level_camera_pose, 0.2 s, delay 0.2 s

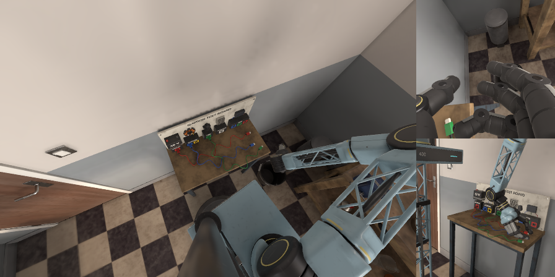R 533 1007 322, 55 73 39, 27 28 -92, 28, tips 0 -54 176, 30 10 178, 0 -3 168, -30 -25 119. Base. Head 56 66. Camera 1130, 0 91 41, 100 0 0
R633752330555573539527528408028t500500500i500500500m500500500r500500500 B500500500 E500500

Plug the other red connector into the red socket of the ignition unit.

R611754345549573547540528413028i500501500
